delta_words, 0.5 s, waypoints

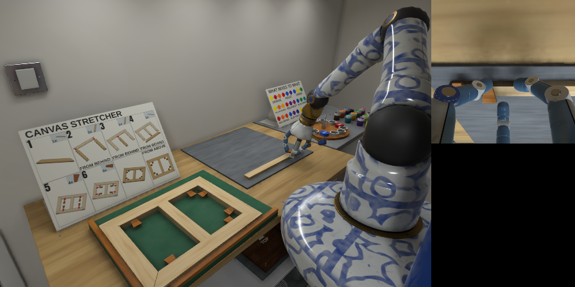R 307 486 960, -20 95 23, -97 -15 -19, 35, tips 0 -25 147, 22 13 146, -22 13 147. Base. Camera 1325, -1 42 91, 100 2 0

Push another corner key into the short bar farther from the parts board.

R left 7 up 4 away 34 tipnear 12 tipright 10 open 1t500500499i500500500m500500500 B500500500
